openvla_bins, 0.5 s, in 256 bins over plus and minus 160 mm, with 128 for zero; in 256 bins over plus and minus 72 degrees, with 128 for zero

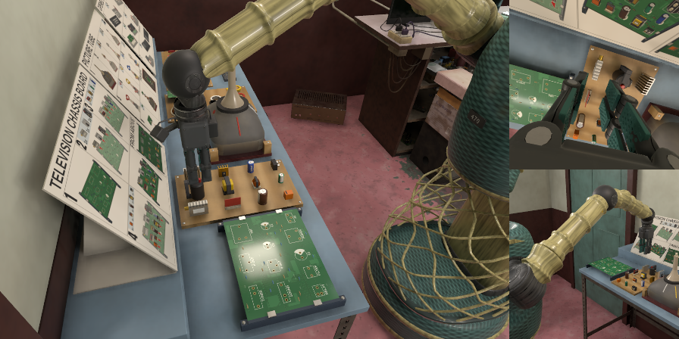R -127 1 776, -1 76 65, -25 -63 73, 30. Camera 658, 2 -76 -65

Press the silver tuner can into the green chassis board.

120 168 164 128 128 128 67
